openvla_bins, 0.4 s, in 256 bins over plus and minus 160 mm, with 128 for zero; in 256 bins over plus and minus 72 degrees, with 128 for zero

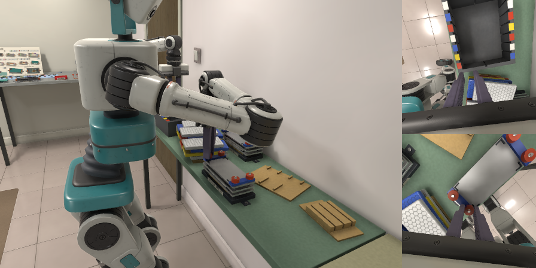R 27 69 945, -3 93 37, -45 32 -84, 23. L -126 -160 1261, -2 93 37, 90 -14 41, 23. Base. Camera 500, 2 -93 -37

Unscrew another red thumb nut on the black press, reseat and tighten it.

128 128 128 127 166 143 65 128 128 128 128 128 128 46 128 128 128
